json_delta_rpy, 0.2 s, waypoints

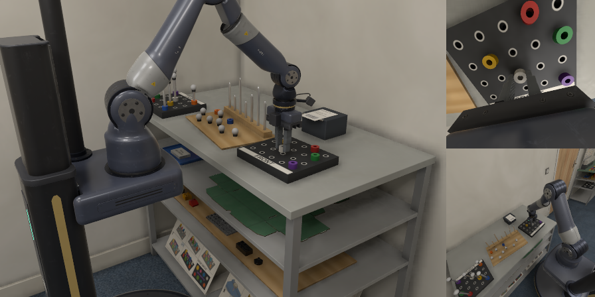R 500 -102 54, -1 0 -100, 0 -100 0, 25. Base. Camera -286 -1011 556, 49 78 -39, 84 -54 -2

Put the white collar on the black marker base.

{"arm": {"position": {"x": -0.1, "y": 0.3, "z": -8.6}, "rotation": {"roll": 0.0, "pitch": -0.1, "yaw": 0.0}, "grip": 0.13}, "base": {"forward": 0.1, "left": 0.1, "turn_left": 0.0}}
